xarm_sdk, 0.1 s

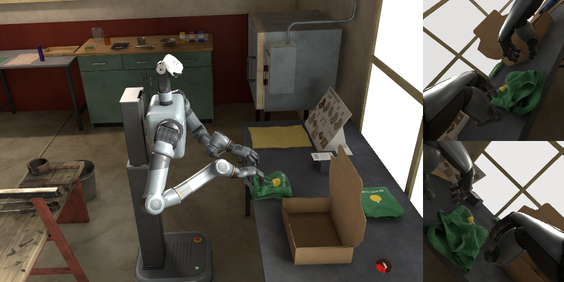R 475 -207 98, 45 0 -89, 87 20 44, 29, tips 17 24 124, 26 70 125, 6 70 125, -15 70 121. L 464 -51 100, 46 -2 -89, -79 45 -42, 30, tips 17 -24 124, 26 -70 124, 6 -70 124, -15 -70 121. Base. Camera 273 -1769 1210, 0 88 -48, 100 -2 -4
right.set_servo_cartesian([474.6, -207.5, 98.0, 153.6, 5.3, 100.3])
right.set_gripper_position(260)
right.move_thumb(16.9, 24.1, 123.6)
right.move_index(25.6, 69.9, 124.8)
right.move_middle(5.6, 70.0, 124.6)
right.move_ring(-14.6, 69.7, 120.6)
left.set_servo_cartesian([463.7, -51.4, 99.8, -154.9, 11.1, -114.6])
left.set_gripper_position(266)
left.move_thumb(17.0, -23.5, 123.9)
left.move_index(25.6, -70.0, 124.3)
left.move_middle(5.6, -70.1, 124.1)
left.move_ring(-14.6, -69.9, 120.7)
base.move(0.0, 0.0, 0.0)

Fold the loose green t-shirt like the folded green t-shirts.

right.set_servo_cartesian([475.1, -209.4, 104.7, 155.1, 5.1, 100.4])
right.set_gripper_position(261)
right.move_thumb(16.9, 24.0, 123.6)
right.move_index(25.5, 69.9, 124.8)
right.move_middle(5.6, 70.3, 123.9)
right.move_ring(-14.9, 69.8, 120.6)
left.set_servo_cartesian([462.2, -48.7, 105.5, -156.3, 10.3, -114.4])
left.move_thumb(17.1, -23.6, 124.0)
left.move_index(25.3, -70.0, 124.3)
left.move_ring(-14.2, -70.0, 121.5)
base.move(0.2, 0.0, 0.0)
